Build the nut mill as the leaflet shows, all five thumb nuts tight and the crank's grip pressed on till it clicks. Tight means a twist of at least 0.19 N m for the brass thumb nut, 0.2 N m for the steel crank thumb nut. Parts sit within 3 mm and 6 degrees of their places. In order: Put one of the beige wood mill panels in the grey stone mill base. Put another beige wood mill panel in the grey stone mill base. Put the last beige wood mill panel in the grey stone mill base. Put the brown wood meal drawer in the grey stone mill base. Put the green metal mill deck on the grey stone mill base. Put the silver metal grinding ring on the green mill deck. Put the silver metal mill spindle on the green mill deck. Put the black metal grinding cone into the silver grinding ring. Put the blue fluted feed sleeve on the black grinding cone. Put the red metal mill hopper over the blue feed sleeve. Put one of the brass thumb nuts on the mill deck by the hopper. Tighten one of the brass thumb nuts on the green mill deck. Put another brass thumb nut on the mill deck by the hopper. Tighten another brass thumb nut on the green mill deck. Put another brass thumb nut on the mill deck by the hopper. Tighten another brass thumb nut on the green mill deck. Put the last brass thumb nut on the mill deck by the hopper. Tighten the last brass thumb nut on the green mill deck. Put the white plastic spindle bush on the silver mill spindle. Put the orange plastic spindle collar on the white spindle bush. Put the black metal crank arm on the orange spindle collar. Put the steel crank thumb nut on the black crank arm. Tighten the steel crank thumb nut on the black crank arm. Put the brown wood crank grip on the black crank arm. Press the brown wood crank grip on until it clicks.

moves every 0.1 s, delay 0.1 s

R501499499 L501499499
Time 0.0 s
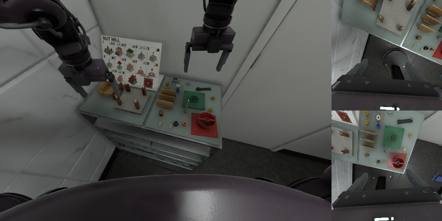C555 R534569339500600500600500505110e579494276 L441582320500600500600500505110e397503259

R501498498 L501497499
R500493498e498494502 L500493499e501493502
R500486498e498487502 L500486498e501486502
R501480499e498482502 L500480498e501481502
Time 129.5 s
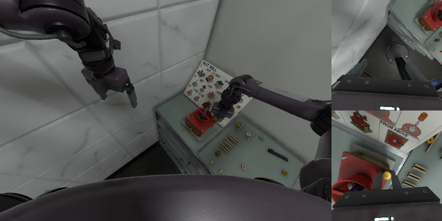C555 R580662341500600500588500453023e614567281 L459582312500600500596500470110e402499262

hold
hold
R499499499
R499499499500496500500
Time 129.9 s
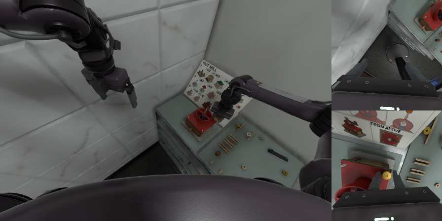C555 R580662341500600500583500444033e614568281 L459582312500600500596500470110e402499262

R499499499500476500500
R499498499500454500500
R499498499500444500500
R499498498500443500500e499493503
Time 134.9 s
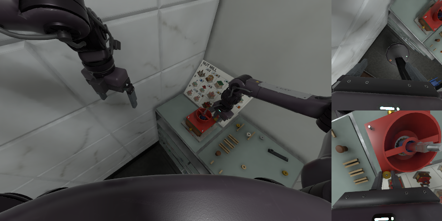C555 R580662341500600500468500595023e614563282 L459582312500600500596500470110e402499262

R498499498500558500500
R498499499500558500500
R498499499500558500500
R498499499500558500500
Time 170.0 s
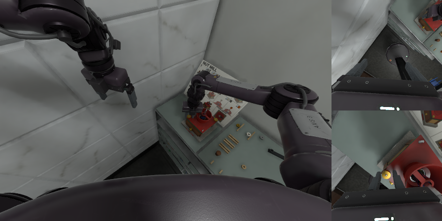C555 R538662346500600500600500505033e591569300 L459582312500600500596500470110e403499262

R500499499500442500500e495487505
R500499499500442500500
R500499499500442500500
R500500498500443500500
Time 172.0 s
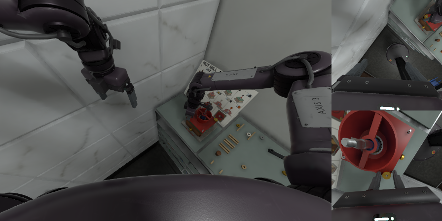C555 R538662346500600500472500404033e584549305 L459582312500600500596500470110e403499262

R500499499500443500500
R500499499500447500467
R500499498500466500500
hold
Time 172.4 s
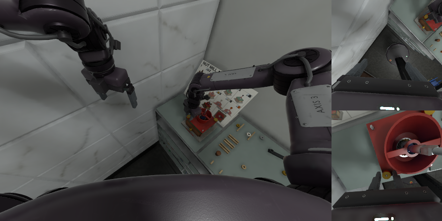C555 R538662346500600500554500416033e582547306 L459582312500600500596500470110e403499262

hold
hold
hold
R501500499500500500500
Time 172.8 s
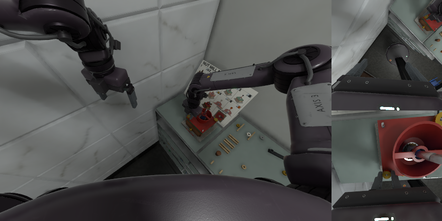C555 R538662346500600500562500422023e582546306 L459582312500600500596500470110e403499262

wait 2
R501500499500524500500
R501500499500549500500
R501500499500558500500
R501500498500558500500
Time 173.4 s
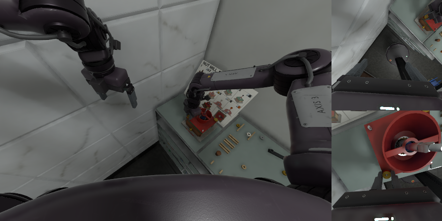C555 R538662346500600500531500405023e584549305 L459582312500600500596500470110e403499262

R501500498500557500500
R501500498500557500500
R501500498500558500500
R501500498500558500500
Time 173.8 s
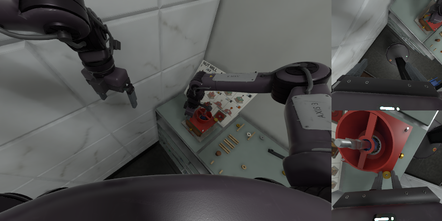C555 R538662346500600500447500415023e587556304 L459582312500600500596500470110e403499262

R501500498500558500500
R501500498500558500500
R501500498500558500500e501510498
R500500498500557500500
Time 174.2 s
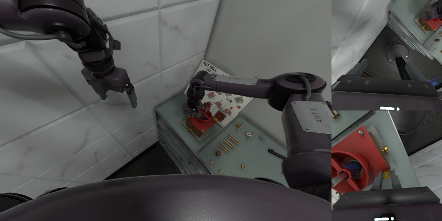C555 R538662346500600500401500487023e589562302 L459582312500600500596500470110e403499262

R500500498500557500500
R500500498500557500500
R500500498500558500500
R500500498500558500500
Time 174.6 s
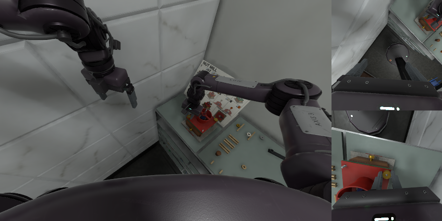C555 R538662346500600500426500568023e590567301 L459582312500600500596500470110e403499262

R500500498500558500500e498503500
R500500498500558500500
R500500498500558500500e497499502
R500500498500557500500
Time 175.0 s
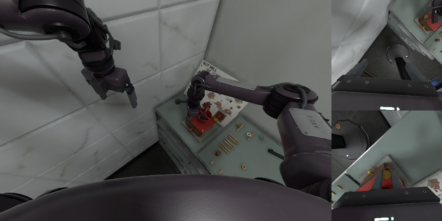C555 R538662346500600500505500600023e591570300 L459582312500600500596500470110e403499262

R500500498500557500500e498500501
R500500499500558500500e497498502
R500500499500558500500e497498502
R500500499500558500500e497501501
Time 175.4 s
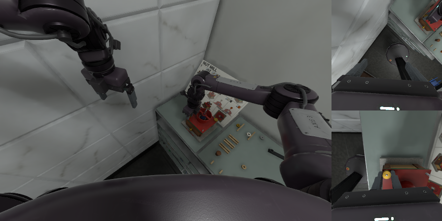C555 R538662346500600500580500560023e591569300 L459582312500600500596500470110e403499262

R500500499500558500500
R500500499500554500510
R501500499500533500500
R501500499500511500500
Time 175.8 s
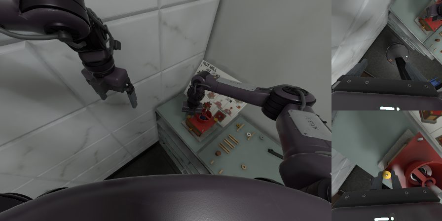C555 R538662346500600500598500479023e591572300 L459582312500600500596500470110e403499262

hold
hold
hold
R499498499500496500500
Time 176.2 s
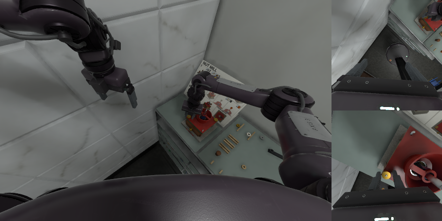C555 R538663346500600500595500469033e591572299 L459582312500600500596500470110e403499262

R499498499500477500500e496494504
R500499499500456500500
R500499498500447500500
R500499498500446500500e497488504
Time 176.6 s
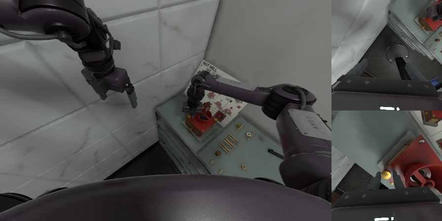C555 R538662346500600500600500503033e590570300 L459582312500600500596500470110e403499262

R500499499500445500500
R500499500500444500500
R500500499500445500500
R499499498500445501500e496488504
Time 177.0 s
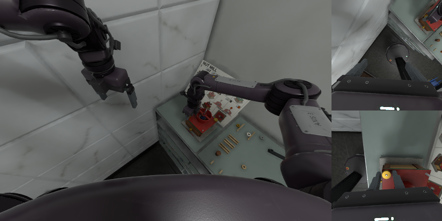C555 R538662346500600500565500576033e590565302 L459582312500600500596500470110e403499262

R500499498500445500500
R500499499501445500500
R500499499500445500500
R501499499500445500500e493486504
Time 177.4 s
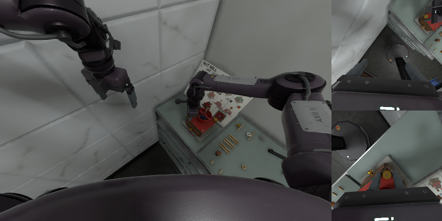C555 R538662346500600500487500599033e589560303 L459582312500600500596500470110e403499262

R500499499500445500500
R500499499500445500500
R500499499500445500500
R500499498500445500500e491486504
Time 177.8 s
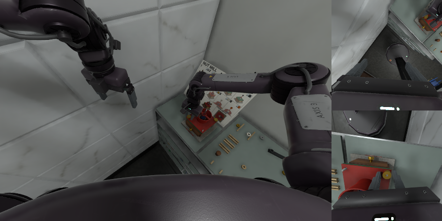C555 R538662346500600500417500556033e586555304 L459582312500600500596500470110e403499262

R499499499500445501500
R500499499500449501467e494494502
R500499499500469500500
R501500499501490500500
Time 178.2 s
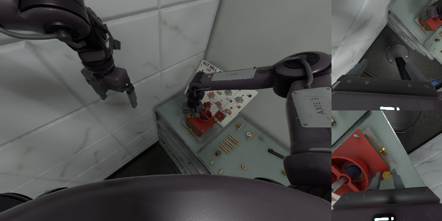C555 R538662346500600500402500478033e584549305 L459582312500600500596500470110e403499262

R500499499
R500499498500500500500
R500499499
R500499499500503500500
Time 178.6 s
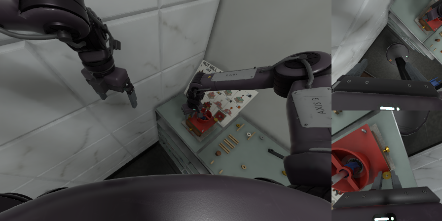C555 R538662346500600500405500470023e584549305 L459582312500600500596500470110e403499262

R500499499500522500500
R500499499500541500500
R500499499500549500500
R501499499500551500500
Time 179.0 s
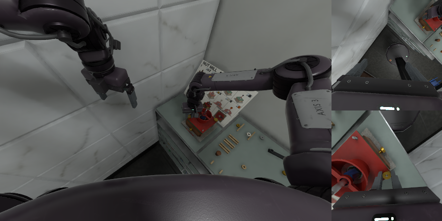C555 R538662346500600500400500501023e585552305 L459582312500600500596500470110e403499262

R501499499500551500500
R501499499500551500500
R501499499500551500500
R501499499500551500500
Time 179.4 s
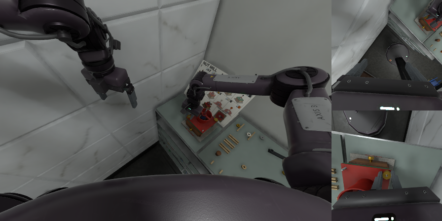C555 R538662346500600500429500571023e588558303 L459582312500600500596500470110e403499262

R501499499500551500500e500509499
R501499499500551500500
R501499498500552500500
R501499498500552500500
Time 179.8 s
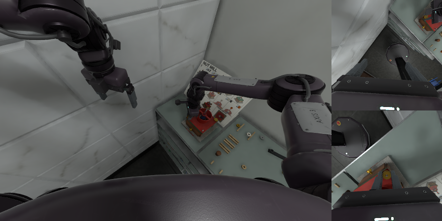C555 R538662346500600500498500600023e590563302 L459582312500600500596500470110e403499262

R501499498500551500500
R501499498500552500500e499507499
R500499498500552500500
R499499499500551500500
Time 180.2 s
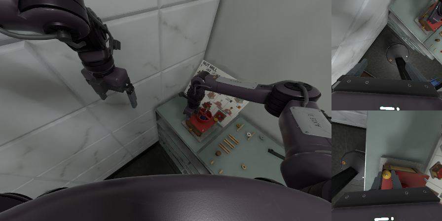C555 R538662346500600500569500572024e591567301 L459582312500600500596500470110e403499262

R499499500500544500500
R500500500500536500500e496500502
R501500499500526500500
R501500498500517500500
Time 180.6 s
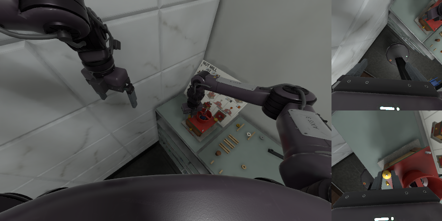C555 R538662346500600500599500515024e590570300 L459582312500600500596500470110e403499262

R501500498500509500500
hold
hold
R500500499500500500510
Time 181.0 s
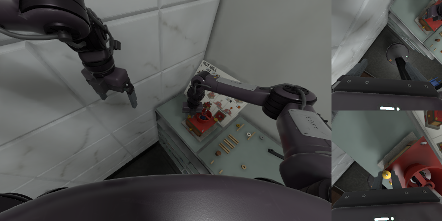C555 R538662346500600500600500499023e591570300 L459582312500600500596500470110e403499262

hold
hold
hold
R500499499
hold
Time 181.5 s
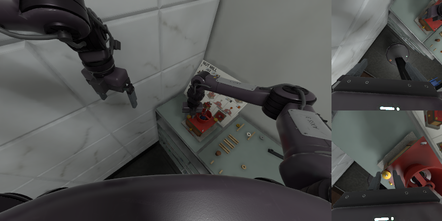C555 R538663346500600500600500499033e590570300 L459582312500600500596500470110e403499262

hold
hold
R500499499500477500500e497493503
R500499499500454500500
R500499499500445500500
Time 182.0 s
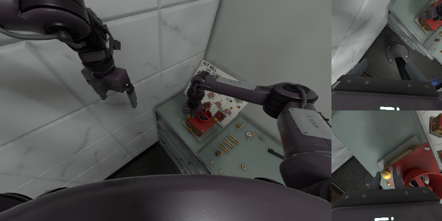C555 R538663346500600500597500523033e590569301 L459582312500600500596500470110e403499262

R500499499500445500500e496489504
R500499499500445500500
R500499498500445500500
R500499498500445500500e495488504
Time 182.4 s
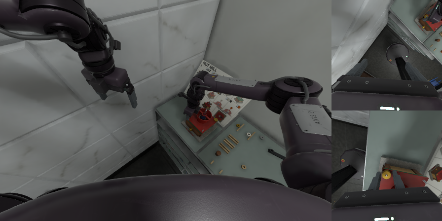C555 R538662346500600500549500587033e589564302 L459582312500600500596500470110e403499262

R500499499500445500500
R500499499500445500500
R500499499500445500500e493488504
R500499499500445501500
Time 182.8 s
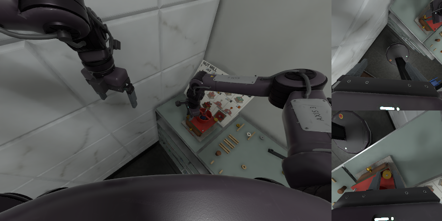C555 R538662346500600500468500595033e588559303 L459582312500600500596500470110e403499262

R500499499500449501467
R500499499501468500500
hold
hold
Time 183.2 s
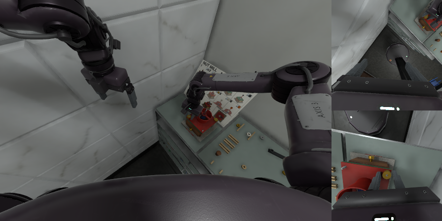C555 R538662346500600500420500560028e587554304 L459582312500600500596500470110e403499262

R501500499500500500500
hold
R501500499500503500500
R501500499500518500500e498503501
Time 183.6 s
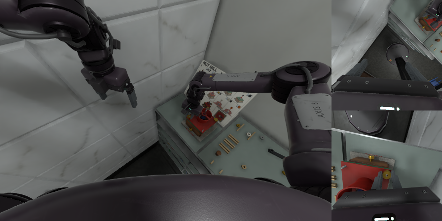C555 R538662346500600500420500560023e587554304 L459582312500600500596500470110e403499262

R501500499500535500500
R501499498500543500500
R500499498500544500500
R500499498500539500500
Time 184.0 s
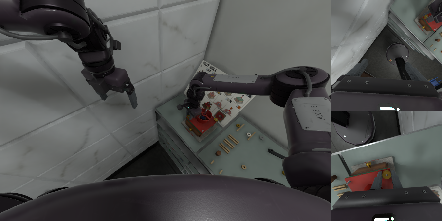C555 R538662346500600500460500591024e588557303 L459582312500600500596500470110e403499262

R500500498500532500500
R500500498500519500500e498503501
R501500499500509500500
hold
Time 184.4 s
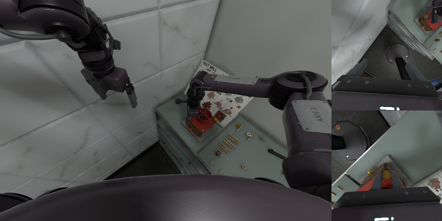C555 R538662346500600500497500600024e589560303 L459582312500600500596500470110e403499262

hold
hold
R500499498500501500510
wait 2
R500499498500500500500
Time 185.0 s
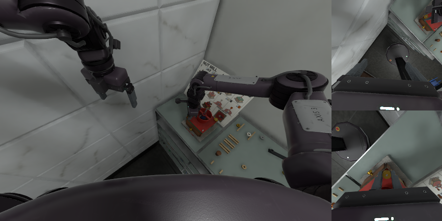C555 R538662346500600500499500600024e589560303 L459582312500600500596500470110e403499262

R500499499
hold
hold
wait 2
R500488499
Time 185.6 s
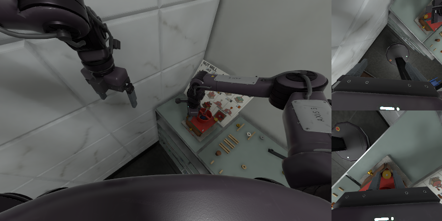C555 R538662346500600500499500600034e589560303 L459582312500600500596500470110e403499262

R501474498
R505461493e511480495
R511454487500500500504e516469491
R520460480500499500500e521466486
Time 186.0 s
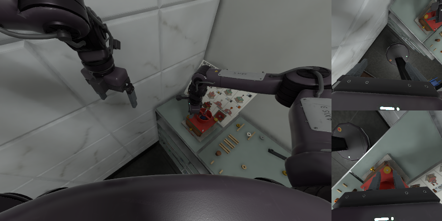C555 R539652345500600500499500600034e592555301 L459582312500600500596500470110e403499262

R529472472e528474479
R537486465499499500500e536486471
R544497460499499500500
R546503459500498500500
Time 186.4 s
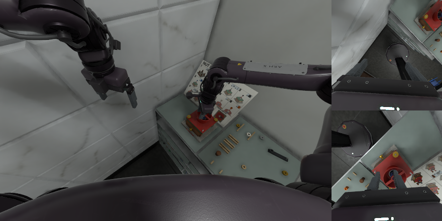C555 R551640334500600500498500600038e606544292 L459582312500600500596500470110e403499262

R546507461500498500500
R546511462
R546514463499499499500
R546516464500498499500
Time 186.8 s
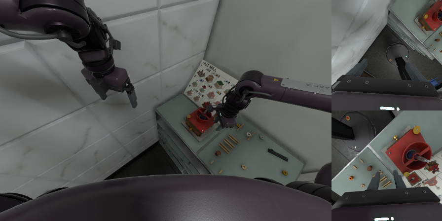C555 R571643317499600500495500600038e622548271 L459582312500600500596500470110e402499263

R547516466
R548517467500499500500
R548518468499498500500
R549518469
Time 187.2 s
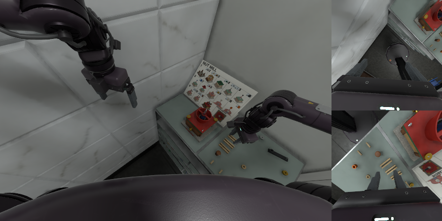C555 R592650303499600500493500600038e631555245 L459582312500600500596500470110e402499263

R550517471500499499500
R550517472501499499500
R550518473500498499500
R551518474500498500500e496501479
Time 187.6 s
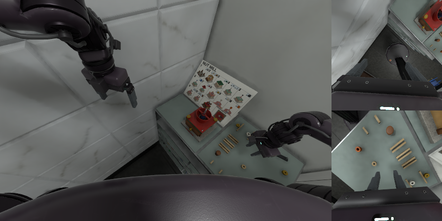C555 R614658290500600500491500600038e630558225 L459582312500600500596500470110e402500263

R551519476e496504483
R551519477500499499500
R552518478500498499500
R552519478
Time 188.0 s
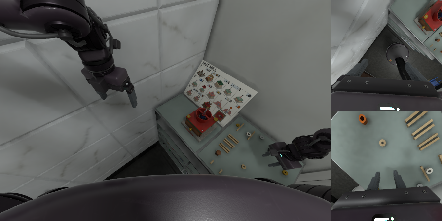C555 R637667280499600500489500599038e629558218 L459582313500600500596500470110e402500263

R550518481501499499500e505493518
R544515484501499499500e505491523
R535512487e505493525
R524508491500499500500e503497521
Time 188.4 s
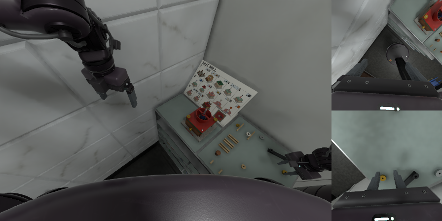C555 R659676272500600500486500599038e630555225 L459582313500600500596500470110e402500263

R514504494e501500514
R506501496e501500507
R502500497e500499505
hold
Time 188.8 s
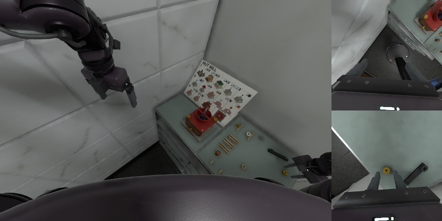C555 R667678269499600500486500599038e631554230 L459582313500600500596500470110e402500263

hold
hold
hold
hold
R497499500
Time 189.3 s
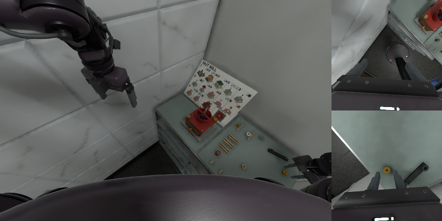C555 R667678269500600500486500599038e631554231 L459582313500600500596500470110e402499263

hold
hold
hold
R498507499
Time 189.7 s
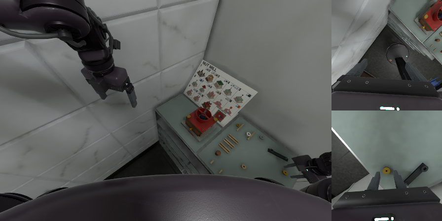C555 R667678269500600500486500599038e631554231 L459582313500600500596500470110e402499263

R496515499
R497516499
R499512499
R499506499
